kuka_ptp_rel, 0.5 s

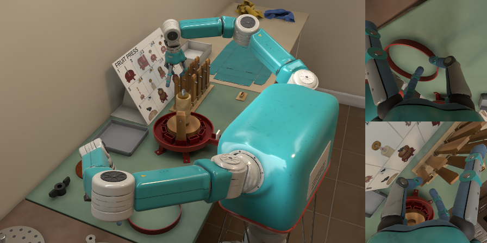R joints 112 46 -95 68 105 -94 -149, 580 -239 965, 4 -21 -98, -98 -18 0, 24, tips 0 -18 123, 93 0 111, 0 19 123, -92 0 112. L joints 95 87 -99 112 -61 77 68, 368 352 833, -29 -18 -94, 79 52 -34, 20, tips 0 17 123, 96 0 108, 0 -16 123, -93 0 111. Torso joints 316. Base. Camera -257 950 1760, 45 -67 -59, -83 -56 0

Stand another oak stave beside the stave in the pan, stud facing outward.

R: PTP_REL {A1 -2.11, A2 0.10, A3 -2.04, A4 2.57, A5 0.08, A6 4.37, A7 1.61}
R: GRIP(0.0)
R: SET_thumb({thumb_x 0.0, thumb_y 7.8, thumb_z 0.1})
R: SET_middle({middle_x 0.0, middle_y -9.1, middle_z 0.4})
L: PTP_REL {A1 0.05, A2 0.03, A3 0.02, A4 0.06, A5 0.01, A6 0.04, A7 0.05}
L: GRIP(19.6)
